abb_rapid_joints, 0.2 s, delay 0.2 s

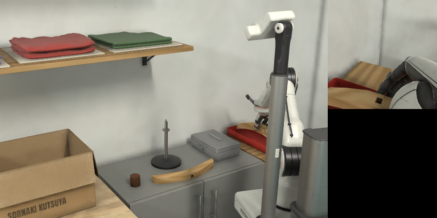R joints 14 37 92 -87 22 132, 823 -239 104, 50 9 -86, 33 -94 9, 28, tips 22 39 177, 30 89 179, 6 88 178, -18 87 172, -39 86 155. Torso joints 487. Base. Camera -1251 820 983, 92 -22 -32, -23 -97 -1
MoveAbsJ [14.2,37.2,91.7,-87.1,22.4,132.5], vmax, fine, tool0;
g_MoveTo 28.0;
Set_thumb [21.8,39.5,176.5];
Set_index [30.1,89.2,178.7];
Set_middle [5.6,88.4,177.5];
Set_ring [-18.0,87.1,172.4];
Set_little [-39.4,85.9,155.0];
Set_torso [486.7];
Set_base [0.0,0.0,0.0];

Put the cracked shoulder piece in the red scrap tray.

MoveAbsJ [14.2,39.8,92.2,-96.8,22.5,142.8], vmax, fine, tool0;
g_MoveTo 13.0;
Set_thumb [21.7,69.5,166.5];
Set_index [29.2,70.9,172.6];
Set_middle [6.3,82.7,175.5];
Set_ring [-17.7,84.4,171.6];
Set_little [-38.7,85.2,155.1];
